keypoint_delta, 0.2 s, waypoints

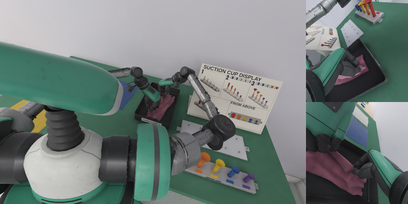R 122 568 700, 0 100 0, -89 0 46, 0, tips 16 36 125, 22 50 126, 4 50 127, -13 47 122, -28 49 109. L 54 567 570, 0 100 0, -94 0 35, 0, tips 14 -36 125, 20 -50 126, 4 -49 127, -12 -47 122, -28 -49 109. Base. Camera 619, 8 67 74, 99 -11 0

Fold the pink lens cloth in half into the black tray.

R490473501506501498497501499t501522492i498491496m500492496r500500500l500501500 L492473499506501498506500498t503478492i499511496m501507496r500499500 B500500500
